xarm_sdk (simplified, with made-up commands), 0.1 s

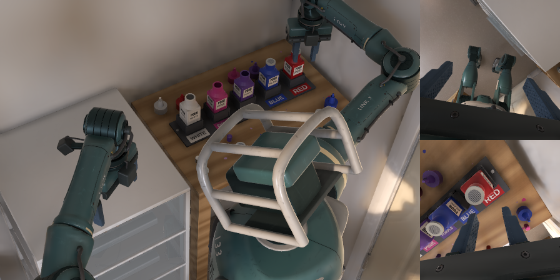R 207 -653 128, -1 -2 -100, -84 -54 1, 37. L 348 58 274, 0 0 -100, 0 -100 0, 110. Base. Camera -120 653 1336, 27 -59 -77, -89 -45 3
right.set_servo_cartesian([207.2, -653.1, 127.7, 179.2, -0.5, -57.5])
right.set_gripper_position(288)
left.set_servo_cartesian([347.8, 57.9, 274.1, 180.0, 0.0, 0.0])
left.set_gripper_position(850)
base.move(0.0, 0.0, 0.0)

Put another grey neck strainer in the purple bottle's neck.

right.set_servo_cartesian([168.0, -620.4, 93.7, 178.8, -0.1, -60.5])
left.set_servo_cartesian([347.6, 57.9, 274.1, 180.0, 0.0, 0.0])
base.move(-0.2, 0.1, 0.0)
